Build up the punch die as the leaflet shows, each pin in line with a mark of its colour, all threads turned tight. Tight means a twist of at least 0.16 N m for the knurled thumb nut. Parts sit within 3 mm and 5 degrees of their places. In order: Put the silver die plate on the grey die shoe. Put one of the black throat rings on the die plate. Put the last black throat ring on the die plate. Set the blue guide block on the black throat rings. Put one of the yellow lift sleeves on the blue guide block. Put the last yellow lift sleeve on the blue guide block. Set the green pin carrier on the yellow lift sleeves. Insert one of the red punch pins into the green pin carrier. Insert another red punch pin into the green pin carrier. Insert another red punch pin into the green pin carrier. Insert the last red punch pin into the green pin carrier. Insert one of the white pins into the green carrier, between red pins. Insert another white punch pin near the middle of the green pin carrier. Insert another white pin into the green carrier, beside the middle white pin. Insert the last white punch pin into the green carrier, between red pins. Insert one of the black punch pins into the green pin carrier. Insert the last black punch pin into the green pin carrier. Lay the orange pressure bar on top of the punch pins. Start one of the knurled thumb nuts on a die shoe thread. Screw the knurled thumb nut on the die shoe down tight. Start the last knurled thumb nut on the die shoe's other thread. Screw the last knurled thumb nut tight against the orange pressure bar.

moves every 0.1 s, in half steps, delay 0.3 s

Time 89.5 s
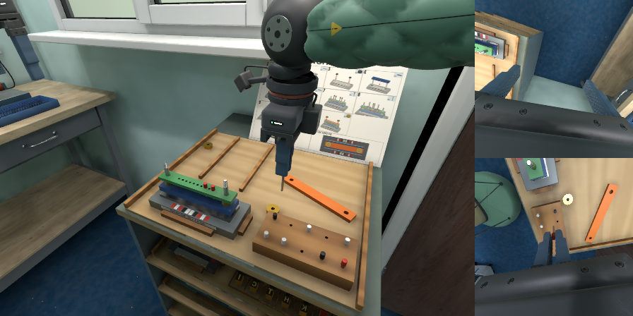C534 R515566335500600499544500590007e604497242 L393531369500600500407500537110e293474290

R399492539e426486583
R399496541e424492582
R403504540e423498580
R412518535
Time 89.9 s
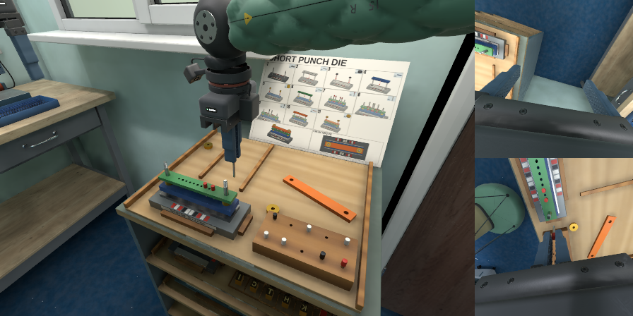C534 R493564344500600499544500590007e589491259 L393531369500600500407500537110e293474290

R425536528
R458544514
R485544504
R501524498
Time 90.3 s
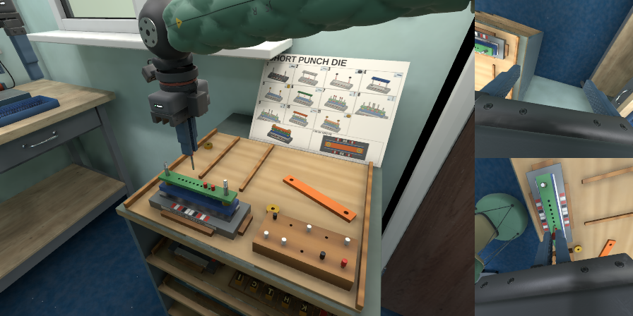C534 R473567353500600499544500590007e573489276 L392531369500600500407500537110e293474290

R501506496
hold
hold
hold
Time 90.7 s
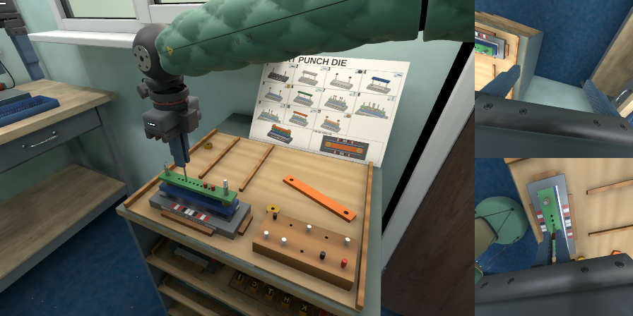C534 R469575355500600500544500590007e569493282 L393531369500600500407500537110e293474290

R502498499
R502500499
R499504498
R499508498
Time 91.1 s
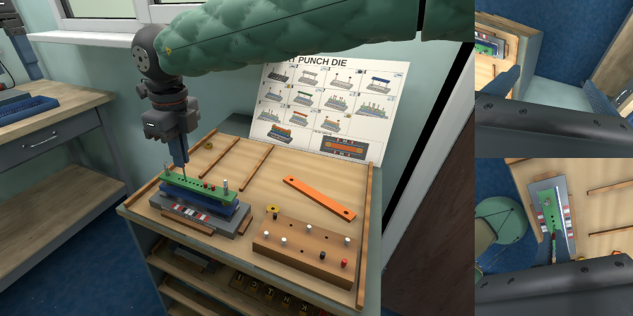C534 R468575355500600500544500590007e569493282 L392531369500600500407500537110e293474290

R501510498e493506510
R501508498
R501508496
R501510496
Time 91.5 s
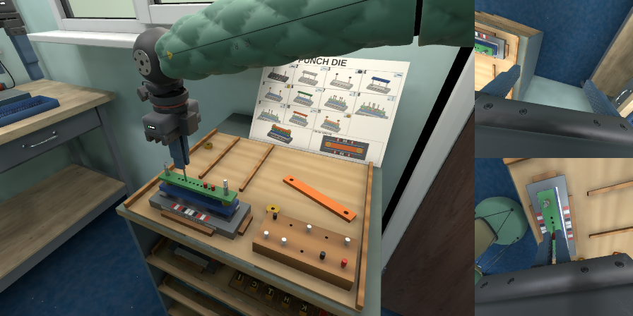C534 R468577355500600500544500590007e569494282 L393531369500600500407500537110e293474290

R501508498
R501508498
R501508498
R499508498
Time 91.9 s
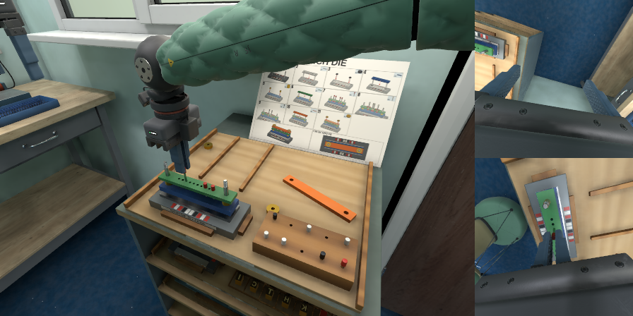C534 R468580355500600500544500590007e568494283 L393531369500600500407500537110e293474290

R499508498
R501508498
R501508498
R501508498
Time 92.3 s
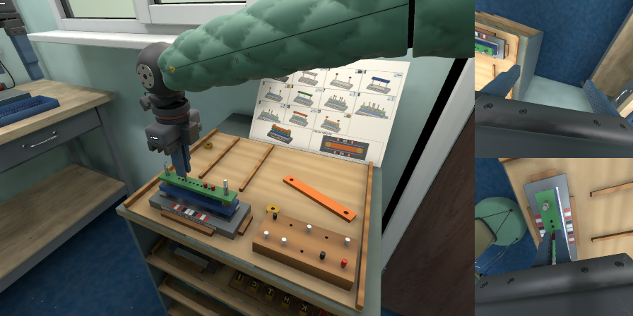C534 R468582355500600500544500590007e568495284 L393531369500600500407500537110e293474290

R501508498
R501506498
hold
hold
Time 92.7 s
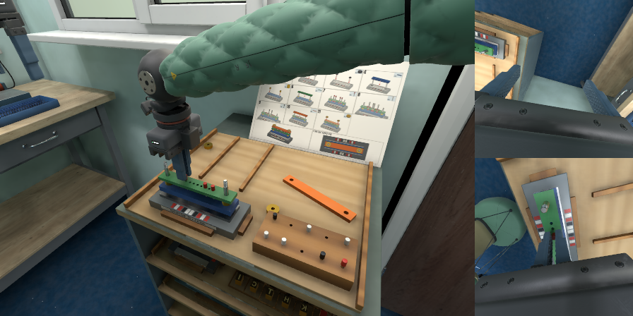C534 R468585355500600500544500590007e569496284 L393531369500600500407500537110e293474290

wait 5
R501496496500500500510
hold
hold
R501498498
hold
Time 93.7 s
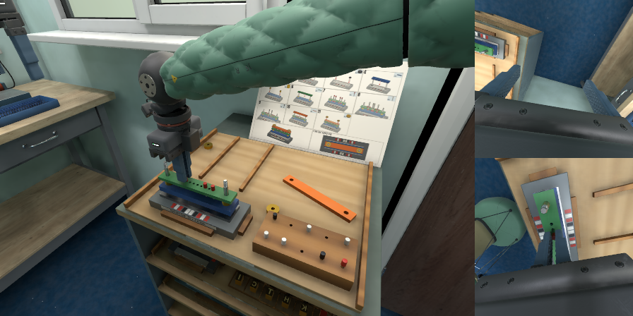C534 R468585355500600500544500590007e569497285 L393531369500600500407500537110e293474290

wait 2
R503472497
R510446491
R533438476e522480467
R558444463e542482451
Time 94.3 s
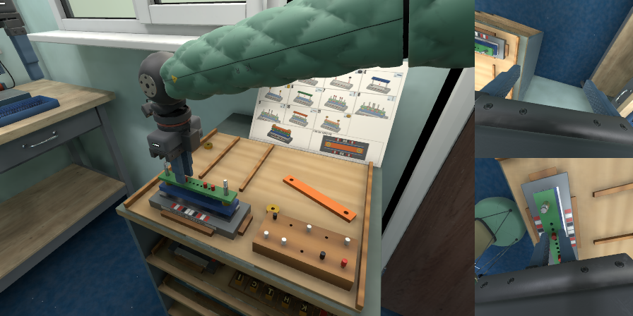C534 R468585355500600500544500590017e569497285 L393531369500600500407500537110e293474290

R578464451e559496444
R585486447e567508442
R587502446e568516439
R587510446e565520438
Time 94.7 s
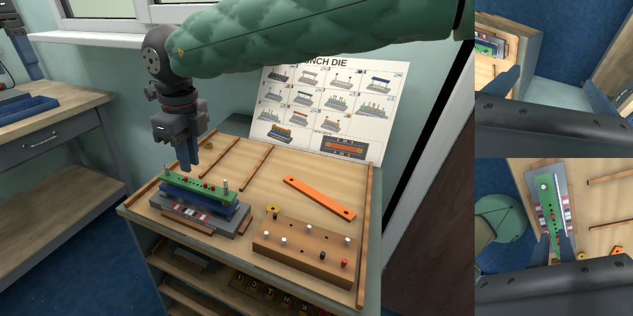C534 R475574351500600500544500590017e575492276 L392531369500600500407500537110e293474290

R586514444
R582514445
R584516445e560528433
R586518444e556528428
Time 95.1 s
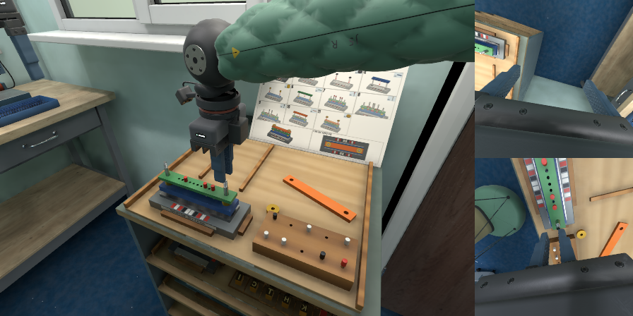C534 R494574339500600500544500590017e590494260 L393531369500600500407500537110e293474290

R585516447e556534426
R585516447e551538425
R585516447e548538422
R583520447e546540420
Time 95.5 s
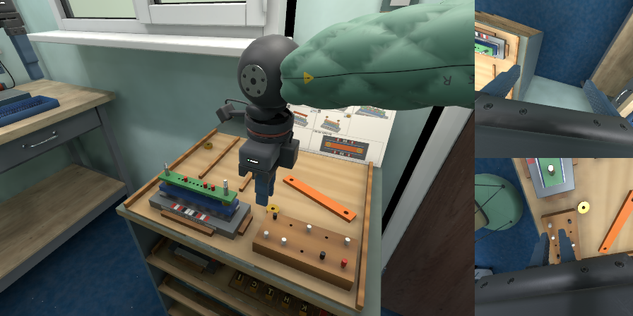C534 R513578327500600500544500590017e604499243 L393531369500600500407500537110e293474290

R579526448e541544426
R572532453e537544431
R549534467
R525532485
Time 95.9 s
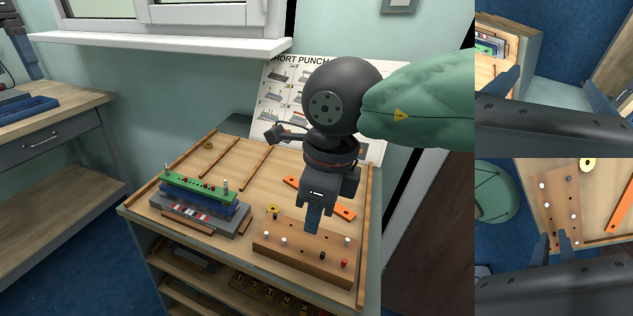C534 R531582316500600500544500590017e616508224 L393531369500600500407500537110e293475290

R507518496
R501506498
hold
hold
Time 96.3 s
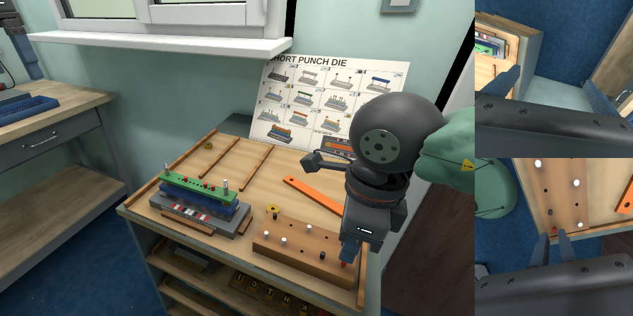C534 R542590309500600500544500590017e621515213 L393531368500600500407500537110e293474290

R499508498
R498518499
R498520499
R499516498
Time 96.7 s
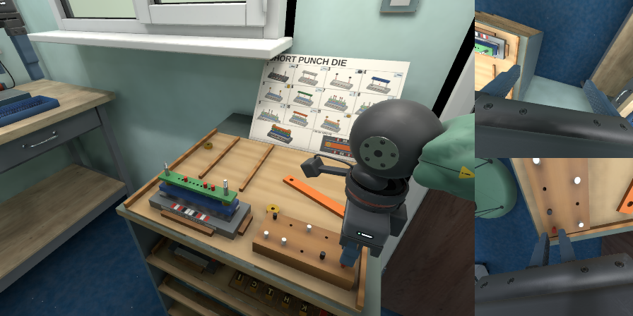C534 R543591309500600500544500590017e622516213 L393531369500600500407500537110e293474290

R501508498
hold
hold
hold
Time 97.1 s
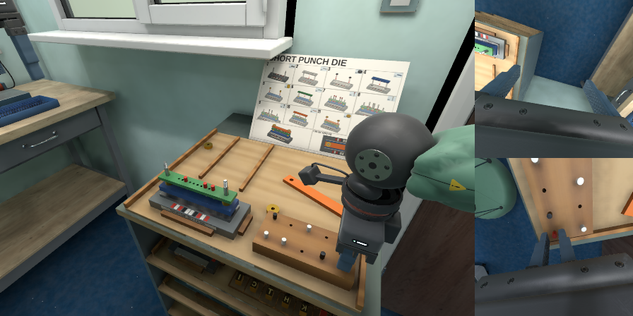C534 R542595309500600500544500590017e622518214 L393531369500600500407500537110e293474290

R500498500502500499483
hold
hold
hold
hold
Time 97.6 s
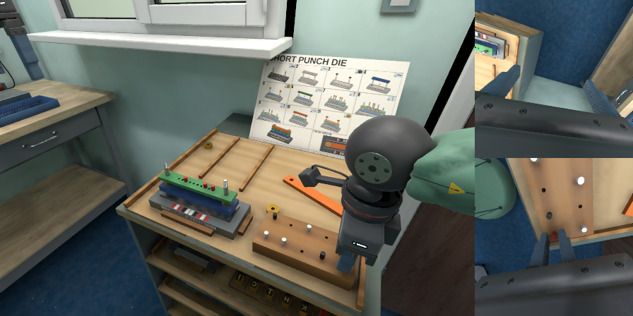C534 R542596309500600500544500590017e622518214 L393531369500600500407500537110e293474290

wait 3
R499468498e495488504
R499436496e492474494
R499408496e491466490
R496396501e487464498
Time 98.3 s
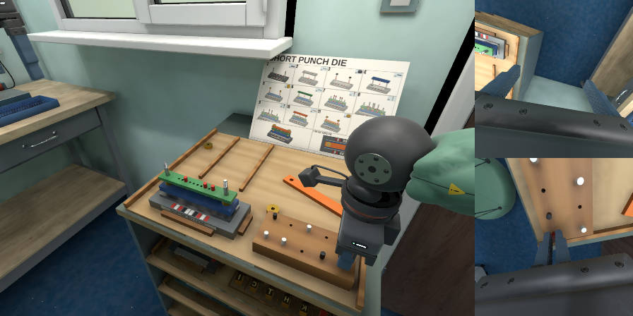C534 R542596309500600500544500590007e622518214 L393531369500600500407500537110e293474290

R473406514e477456527
R447426532e466450557
R424450547e456446585
R411470552e451454597
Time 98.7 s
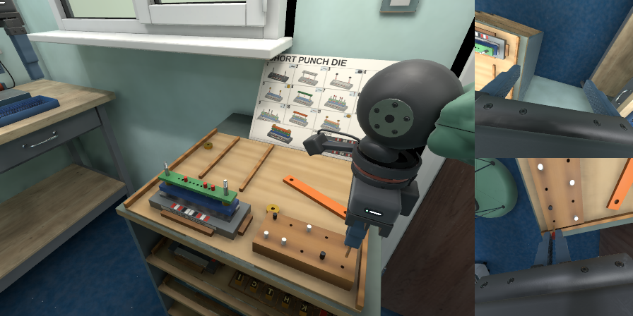C534 R542578309500600501544499590007e620511211 L393531368500600500407500537110e293474290

R405484554e446460603
R403490555e440466604
R407492553e437472601
R409492553e436478597
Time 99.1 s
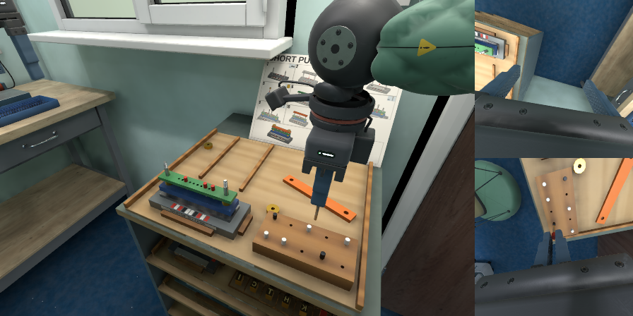C534 R527567319501600500544500590007e611499226 L393531369500600500407500537110e293474290

R409492553e434482596
R406492556e427484596
R404492556e422488593
R406494556e421492587
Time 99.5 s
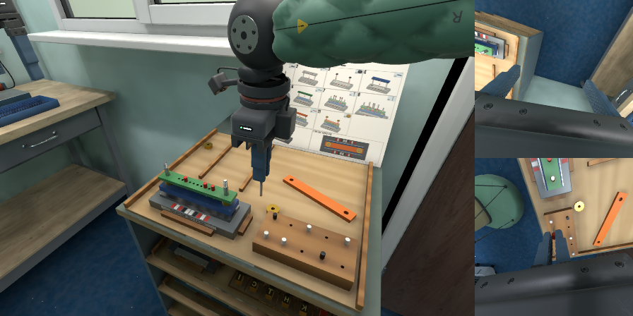C534 R506565331501600500544500590007e598492247 L393531369500600500407500537110e293474290

R407496553e418496586
R411502552e421502581
R418518548e424512578
R427536542e433524573
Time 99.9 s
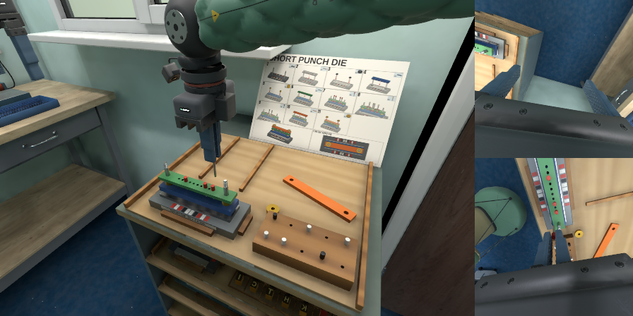C534 R484564345501600500544500590007e581487266 L392531369500600500407500537110e293474290

R457546525e458526551
R487544506
R501526496
hold
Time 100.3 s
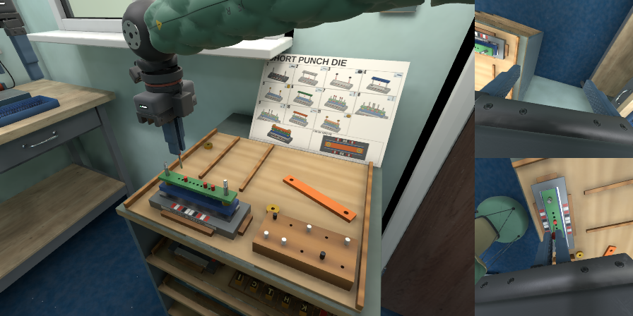C534 R466569356501600500544500590007e565488281 L392531369500600500407500537110e293474290

hold
hold
hold
R502500499
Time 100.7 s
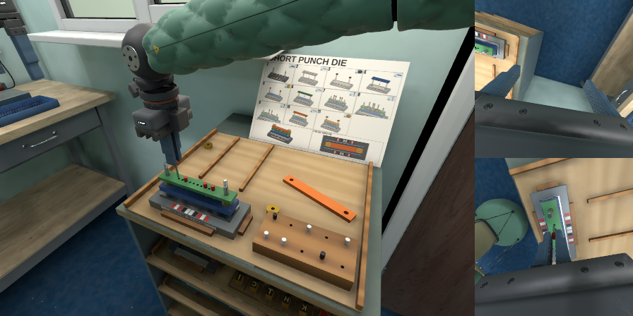C534 R464575357500600500544500590007e564490284 L393531368500600500407500537110e293474290

R504500499
R503504497
R501506496
R499508498
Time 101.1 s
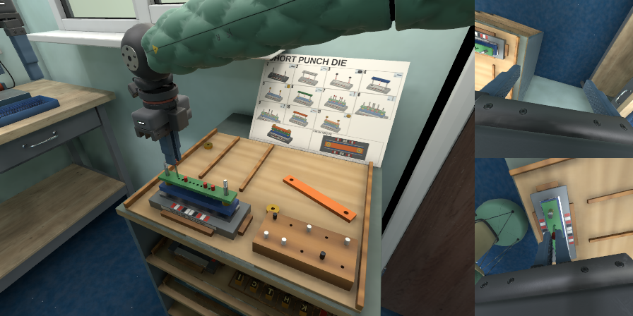C534 R464575357500600500544500590007e563491284 L392531369500600500407500537110e293474290

R501508498
R501508498
R501508498
R501508498
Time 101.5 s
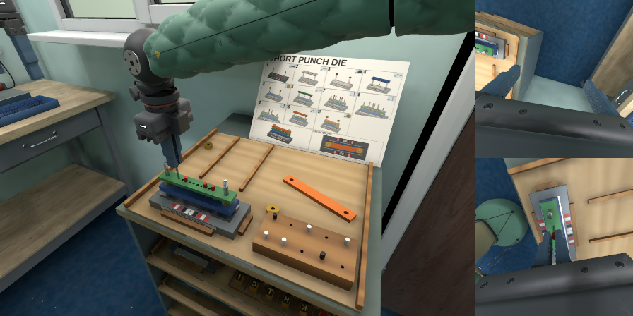C534 R464577357500600500544499590007e564491285 L393531369500600500407500537110e293474290

R501508498
R501508498
R501510498
R501510498
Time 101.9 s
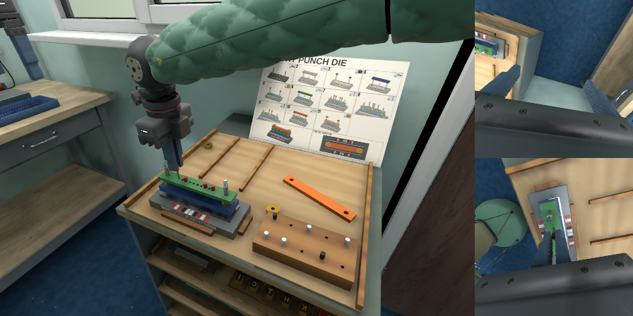C534 R464580357500600500544500590007e564493285 L393531369500600500407500537110e293474290

R501508498
R501508498
R501508498
R499508496
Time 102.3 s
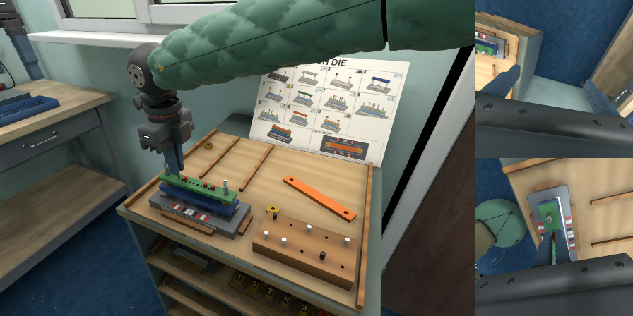C534 R464582357500600500544500590007e564494286 L393531369500600500407500537110e293474290

R499506496
R501502498
hold
hold
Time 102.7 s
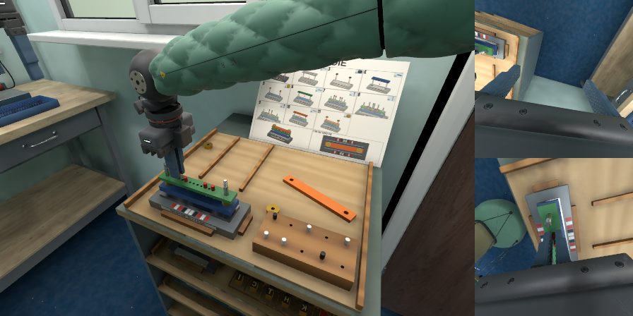C534 R464585357500600500544500590007e564495287 L393531369500600500407500537110e293474290

R501496498500500500510
hold
hold
hold
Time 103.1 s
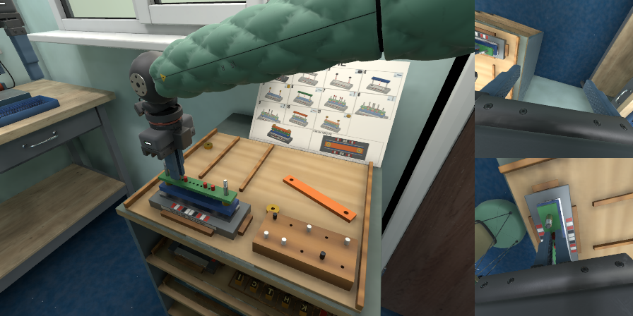C534 R464585357500600500544500590007e564495287 L393531369500600500407500537110e293474290

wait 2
R508474491
R518452484e512484482
R546450466e535482461
R575464448e561492445
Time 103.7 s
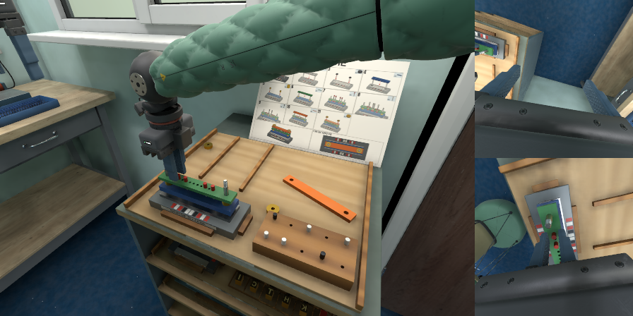C534 R464585357500600500544500590017e564495287 L393531369500600500407500537110e293474290

R589476439e574502437
R590486437e573506434
R590494437e572512432
R590496437e571516428
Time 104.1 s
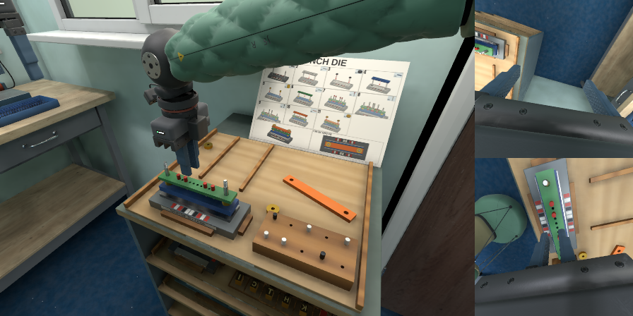C534 R476576349500600501544499590017e573491277 L393531368500600500407500537110e293474290

R590506437e569522428
R587522440e566530431
R573546448e555538451
R557564459e542544471
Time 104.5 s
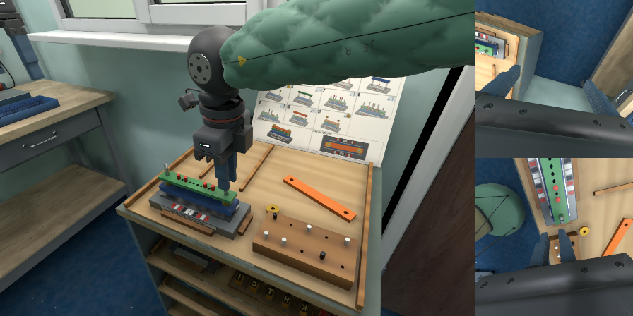C534 R496575335500600501544499590017e590492259 L393531369500600500407500537110e293474290

R533564478e522536496
R512550492
R501526496
hold
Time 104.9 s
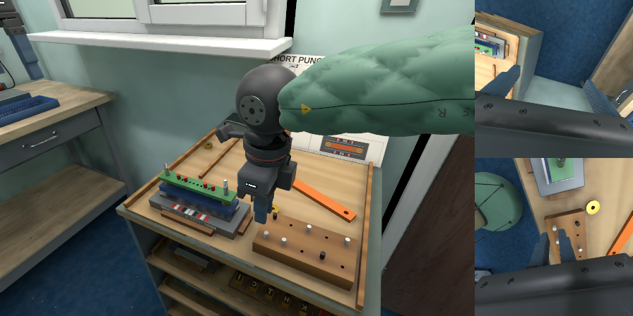C534 R511587325500600500544500590017e603499246 L393531368500600500407500537110e293474290

hold
R501498498
hold
R501498498
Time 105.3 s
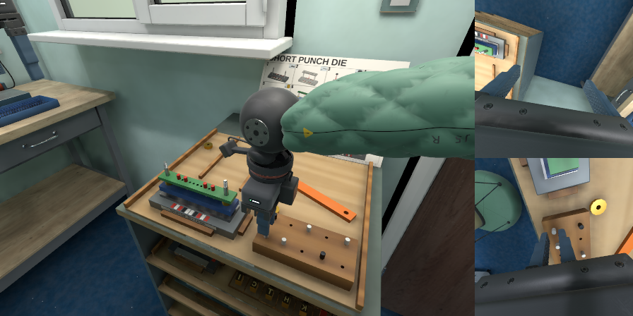C534 R511592325500600500544500590017e604502247 L392531369500600500407500537110e293474290

R501502498
R501512498
R501518498
R501518498
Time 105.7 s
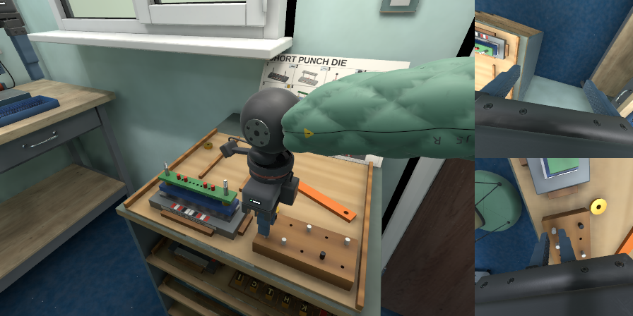C534 R511592325500600500544500590017e604502247 L393531369500600500407500537110e293474290

R501512498
R501504498
hold
hold
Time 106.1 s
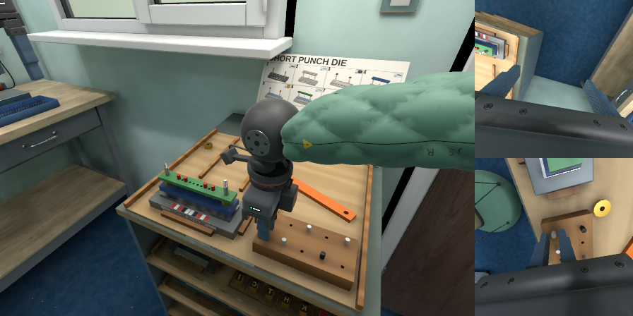C534 R511596325500600500544500590017e604504248 L393531369500600500407500537110e293474290

R501498498500502500483
hold
hold
hold
hold
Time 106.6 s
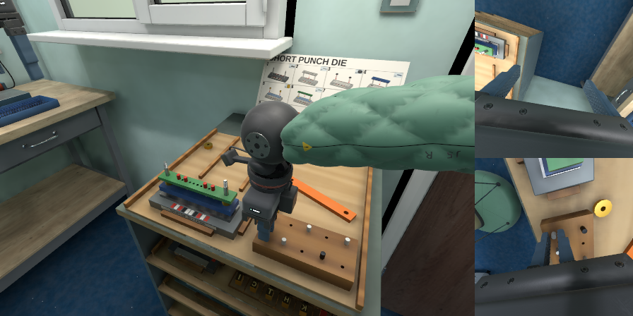C534 R511597325500600500545500589008e604504248 L393531369500600500407500537110e293474290

hold
R501468498e495490497
R501434498e494476487
R499408498e495468481
R499392498e492464479
R498390499e489464482
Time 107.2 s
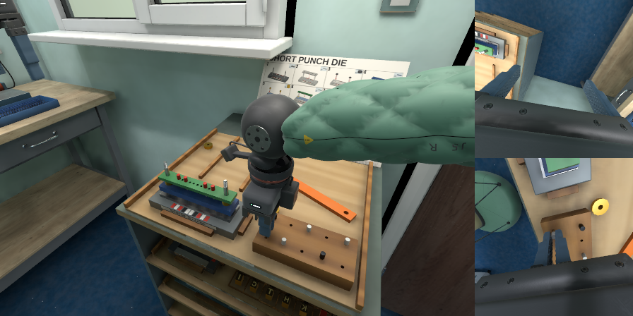C534 R512592325500600500545500589007e604503247 L393531369500600500407500537110e293475290

R493390504e483464490
R473404520e468462518
R451422539e451464547
R430454555e439472571
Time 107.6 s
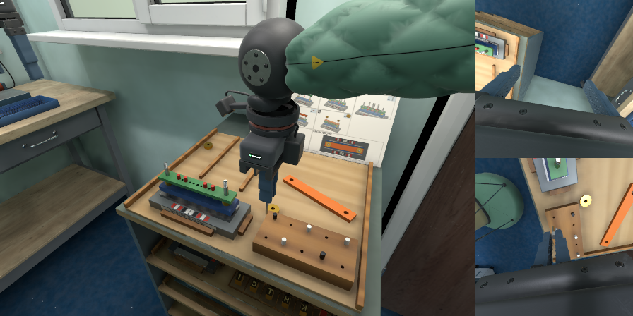C534 R511570325500600500545500589007e603495241 L393531368500600500407500537110e293474290

R418482563e432482588
R418508563e431494593
R425528559e436504589
R447558540e455522575
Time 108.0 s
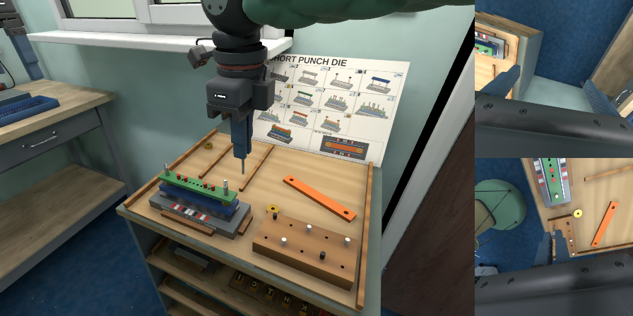C534 R498556335501600500545500589007e593486248 L392531369500600500407500537110e293475290

R465584524e472536562
R486580510e487536543
R496556501e496530530
R501526498e499518517
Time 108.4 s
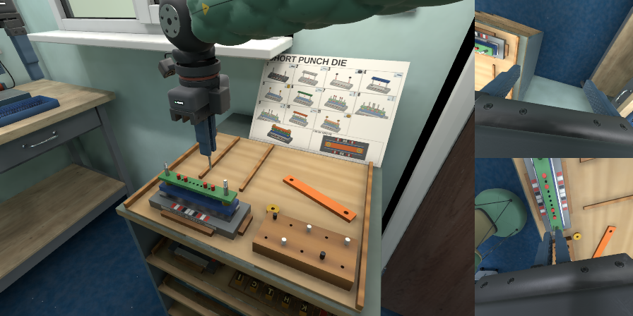C534 R484565347501600500545500589007e580485265 L393531369500600500407500537110e293474290

Re497510511
hold
hold
hold
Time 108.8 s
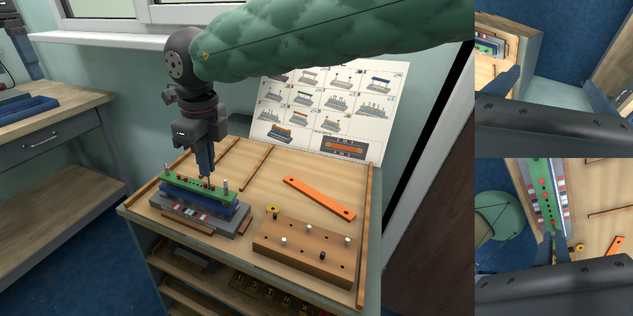C534 R483576348500600500545500589007e579490271 L393531369500600500407500537110e293474290

R499500498
R499502496
R499504496
R501506498
R501508498
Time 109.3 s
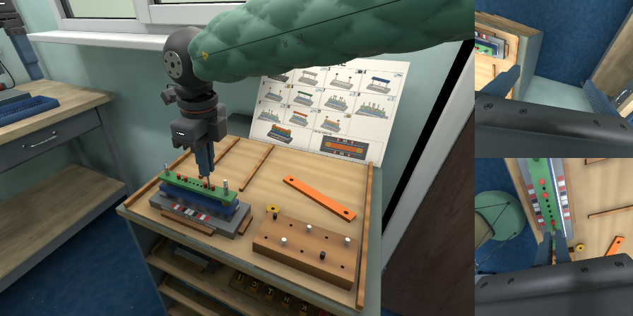C534 R482576348500600500545500589007e578490271 L393531369500600500407500537110e293474290

R501510498
R501508498
R501508498
R501508496
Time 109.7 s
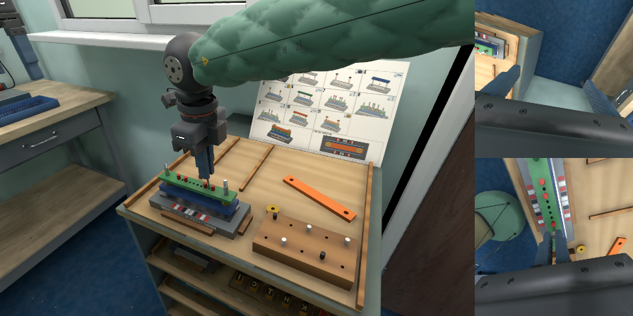C534 R482578348500600500545500589007e579491272 L393531369500600500407500537110e293474290

R501510496
R501510498
R501508498
R501508498
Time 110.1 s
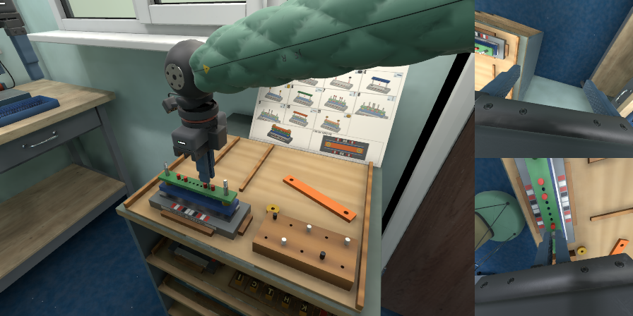C534 R482581348500600500545500589007e579492272 L393531369500600500407500537110e293474290

R501508498
hold
hold
R499496498500498500510
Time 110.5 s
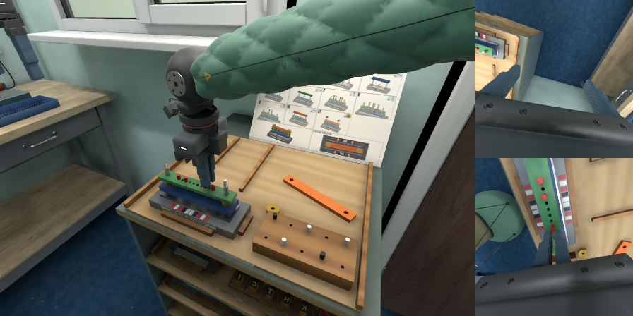C534 R482583348500600500545500589007e579493273 L393531369500600500407500537110e293474290

hold
hold
hold
hold
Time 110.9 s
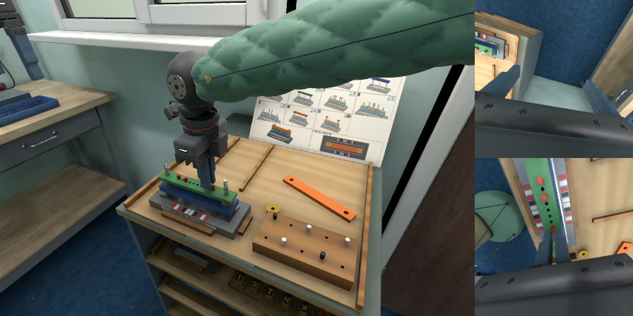C534 R482584348500600500545500590007e579494273 L393531369500600500407500537110e293474290

hold
R503474495
R508450491e501484487
R524446481e515484473
R543458467e533494462
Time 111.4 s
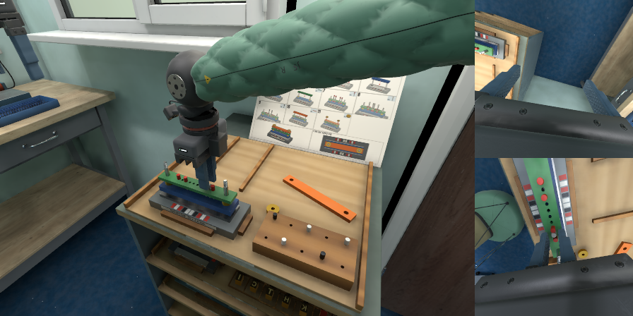C534 R482584348500600500544500590017e579494274 L393531369500600500407500537110e293474290

R562482455e548506451
R576508445e559518444
R577518443e560524441
R575518443e558526440
